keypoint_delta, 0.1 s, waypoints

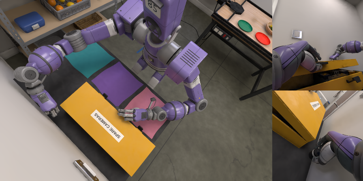R -275 788 209, -10 98 -20, 73 -6 -68, 25, tips 15 24 124, 24 65 125, 6 63 125, -10 44 55. L 77 728 206, -93 36 11, 37 83 42, 14, tips 15 -32 125, 24 -61 126, 7 -61 125, -10 -40 66. Base. Camera 1663, 19 89 41, 98 -21 0

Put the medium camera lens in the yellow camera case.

R477492514512500489490502510t502517496i499492498m500493497r500500500 L499500496496488497506511509t507479493i500500500m499508497r499501501 B500500500
